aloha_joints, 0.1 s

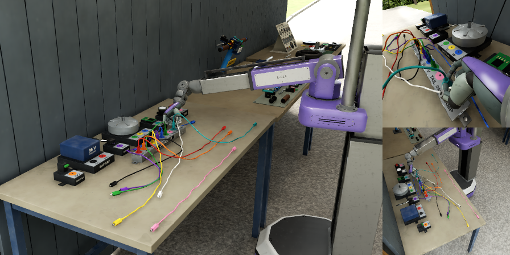R joints 2 76 235 48 -73 -27, 749 142 47, -44 52 -73, 86 48 -17, 0, tips 18 36 104, 21 58 103, 7 33 70, -8 29 63, -17 31 56. Torso joints 693. Base. Camera 108 1967 805, 27 -89 -37, -96 -29 1
[0.039, 1.332, 0.235, 0.839, -1.268, -0.474, 0.00, 0.018, 0.036, 0.104, 0.021, 0.058, 0.103, 0.007, 0.033, 0.070, -0.008, 0.029, 0.063, -0.017, 0.031, 0.056, 0.693, 0.000, 0.000, 0.000]

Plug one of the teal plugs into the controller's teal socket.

[0.036, 1.328, 0.236, 0.840, -1.263, -0.475, 0.00, 0.020, 0.056, 0.091, 0.023, 0.041, 0.091, 0.007, 0.033, 0.070, -0.009, 0.029, 0.062, -0.016, 0.031, 0.056, 0.693, 0.000, 0.000, 0.000]
